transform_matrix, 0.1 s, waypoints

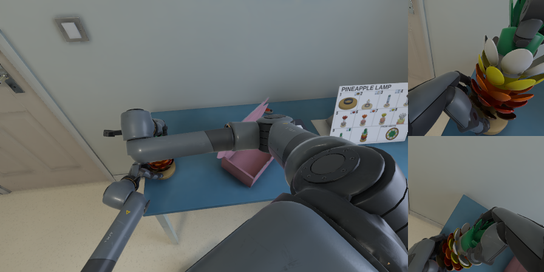R 556 -136 183, -2 3 -100, 78 -62 -4, 41, tips 16 18 124, 26 76 125, 6 76 125, -15 69 121. L 557 -105 28, -1 -72 -70, -100 -4 5, 43, tips 18 -4 123, 27 -84 125, 6 -44 73, -13 -41 65. Base. Head -35 50. Camera 109 -43 719, 53 -37 -76, -57 -82 0
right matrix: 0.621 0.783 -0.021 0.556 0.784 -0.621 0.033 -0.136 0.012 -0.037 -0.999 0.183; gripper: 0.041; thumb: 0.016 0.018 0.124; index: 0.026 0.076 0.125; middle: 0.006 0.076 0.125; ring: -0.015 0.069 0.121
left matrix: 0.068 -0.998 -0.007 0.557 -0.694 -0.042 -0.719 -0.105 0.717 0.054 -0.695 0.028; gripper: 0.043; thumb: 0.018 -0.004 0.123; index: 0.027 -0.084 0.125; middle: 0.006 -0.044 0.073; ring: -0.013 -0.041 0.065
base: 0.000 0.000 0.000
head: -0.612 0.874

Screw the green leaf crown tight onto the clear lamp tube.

right matrix: 0.749 0.662 -0.026 0.557 0.662 -0.749 0.031 -0.136 0.001 -0.041 -0.999 0.181; gripper: 0.026; thumb: 0.020 0.042 0.118; index: 0.025 0.061 0.122; middle: 0.006 0.067 0.123; ring: -0.015 0.069 0.120
left matrix: 0.099 -0.995 -0.015 0.555 -0.707 -0.059 -0.705 -0.103 0.700 0.080 -0.709 0.010; gripper: 0.042; thumb: 0.017 -0.006 0.123; index: 0.027 -0.082 0.125
head: -0.609 0.874
